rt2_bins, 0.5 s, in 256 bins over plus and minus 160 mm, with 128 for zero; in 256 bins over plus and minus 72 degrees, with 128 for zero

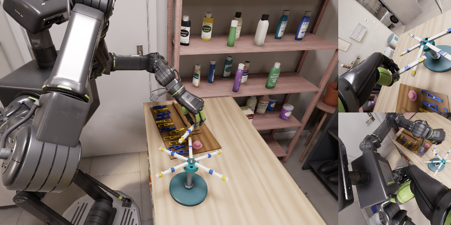R 172 -91 528, -82 1 -57, 42 68 -60, 49, tips 15 15 124, 21 79 125, 4 79 125, -12 80 122, -27 82 110. L 512 83 219, 25 7 -97, -84 52 -18, 6, tips 15 -36 124, 24 -56 126, 6 -57 125, -10 -42 56, -22 -42 51. Base. Camera 487 -596 759, -9 80 -59, 99 13 2

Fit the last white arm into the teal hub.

0 128 127 128 128 128 128 123 128 128 128 128 128 128 128 128 128 128 128 128 128 128 128 129 53 139 111 141 157 255 128 128 128 128 128 128 128 128 128 128 128 128 128 128 128 128 128 128
